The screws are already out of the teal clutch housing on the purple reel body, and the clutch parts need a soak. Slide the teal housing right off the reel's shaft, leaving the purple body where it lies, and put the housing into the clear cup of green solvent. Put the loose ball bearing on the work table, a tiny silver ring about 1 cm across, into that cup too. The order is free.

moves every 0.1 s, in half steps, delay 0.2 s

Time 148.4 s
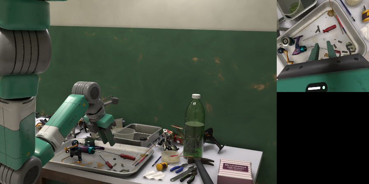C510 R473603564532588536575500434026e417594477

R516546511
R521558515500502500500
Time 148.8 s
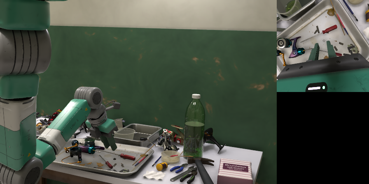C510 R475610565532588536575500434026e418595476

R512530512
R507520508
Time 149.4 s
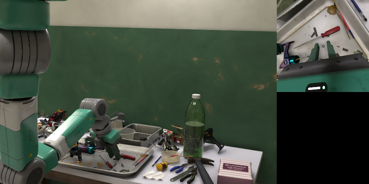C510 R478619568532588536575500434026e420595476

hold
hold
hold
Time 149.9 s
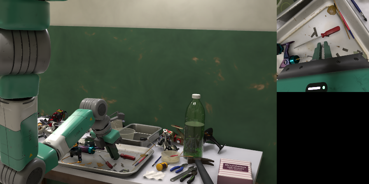C510 R478619568532588536575500434009e420595476

R499488503
R500470507498500501500e499492522
R501444521498498504500e506484545
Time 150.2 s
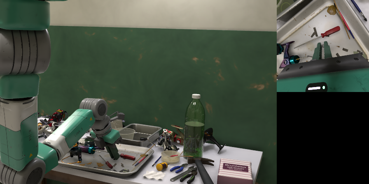C510 R478618568532588536575500434010e420595476

R501430532496496505500e520478560
R500448528e519482547
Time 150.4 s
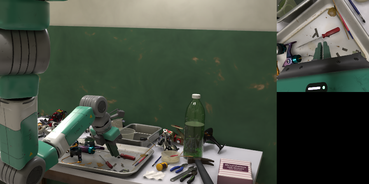C510 R478615569531588535575500434006e419595477

Re511492522
R499500498498500501500
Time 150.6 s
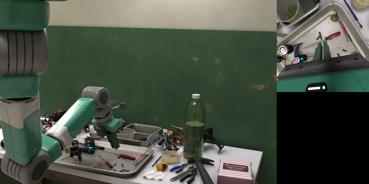C510 R478608573529589534576500435006e421593483

R499502498
hold
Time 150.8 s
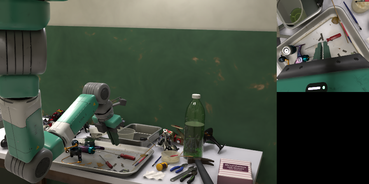C510 R478607573529589534576500435006e422592486

hold
hold
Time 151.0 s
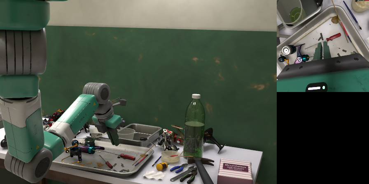C510 R478607573529590534576500435006e422591486

R502504499495500503512
R501508497491502508500e509494515
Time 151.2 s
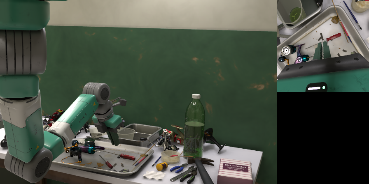C510 R478607573529590534576500435006e422591486

R502512496485504514500e518488526
R505516492479506520500e523482535
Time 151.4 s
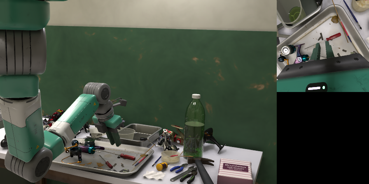C510 R478607573528591532576500435018e422591486

R505518492476506522500e524476544
R505520492474506523500e525474546
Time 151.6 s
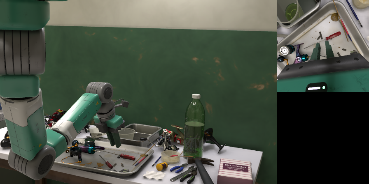C510 R478609573524594526575500434018e424590489

R504520491474506523500e524474544
R504518491477504523500
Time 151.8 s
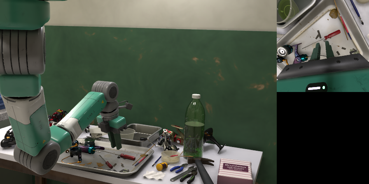C510 R479611572517597518573500432018e426588493

R503512493481504519500
R501508495487502513500
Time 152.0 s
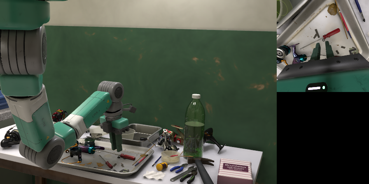C510 R479612571511599511572500431018e429586497

R498504497492502507500
R499502498
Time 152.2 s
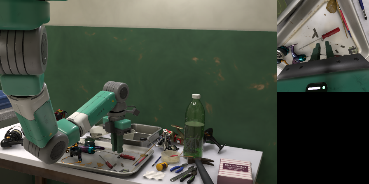C510 R480614570503600503571500430018e430583500

hold
hold
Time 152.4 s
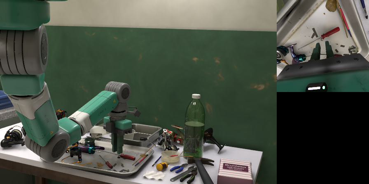C510 R479614570501600501571500429018e431582502

R500508500500498500500
R500516500
R500522500500496500500
